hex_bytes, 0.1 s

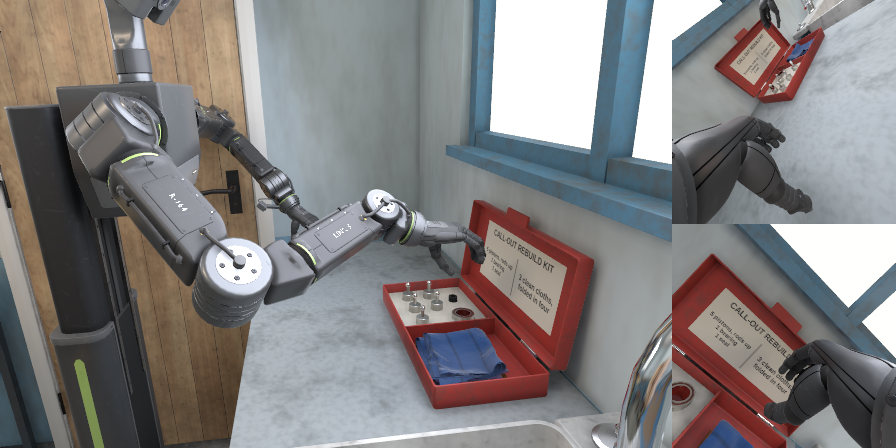R 221 320 781, 46 89 6, 88 -46 12, 40, tips 12 13 105, 18 66 105, 3 66 105, -11 66 102, -23 68 92. L -103 417 1200, 5 100 -3, -87 5 49, 72, tips 13 3 104, 17 -82 105, 4 -82 105, -10 -82 102, -24 -82 89. Base. Camera 514, -1 28 96, 100 5 0

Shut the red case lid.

8528657D077F7EC80080D80080080080080080080080080080080080080080080080080080080080080019B800800800800800800800800800800800800800800800800800800
